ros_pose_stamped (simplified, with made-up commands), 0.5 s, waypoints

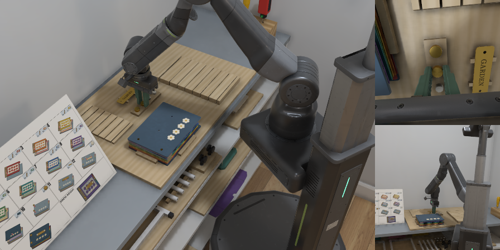R 440 362 838, 0 0 -100, 87 50 0, 19. Base. Camera -764 841 1961, 63 -35 -69, -49 -87 -1
pose: {position: {x: 0.4404, y: 0.3615, z: 0.8382}, orientation: {x: 0.502, y: 0.865, z: -0.002, w: 0.002}}
gripper: {position: 0.0185}
base: {forward: 0.0000, left: 0.0000, turn_left: 0.000}

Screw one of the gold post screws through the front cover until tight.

pose: {position: {x: 0.3973, y: 0.3701, z: 0.8905}, orientation: {x: 0.249, y: 0.969, z: -0.002, w: 0.002}}
gripper: {position: 0.0139}
base: {forward: 0.0005, left: 0.0003, turn_left: 0.000}
